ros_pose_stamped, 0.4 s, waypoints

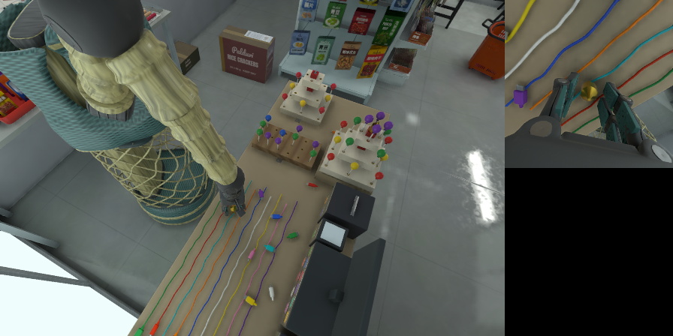R 431 -510 850, -1 0 -100, -100 -5 1, 45. Base. Camera 456 -845 1704, 6 51 -86, 100 -9 2
pose: {position: {x: 0.4312, y: -0.5097, z: 0.8501}, orientation: {x: 0.725, y: -0.689, z: -0.003, w: 0.002}}
gripper: {position: 0.0452}
base: {forward: 0.0000, left: 0.0000, turn_left: 0.000}

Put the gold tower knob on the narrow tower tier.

pose: {position: {x: 0.4312, y: -0.5096, z: 0.8493}, orientation: {x: 0.728, y: -0.685, z: -0.003, w: 0.002}}
gripper: {position: 0.0052}
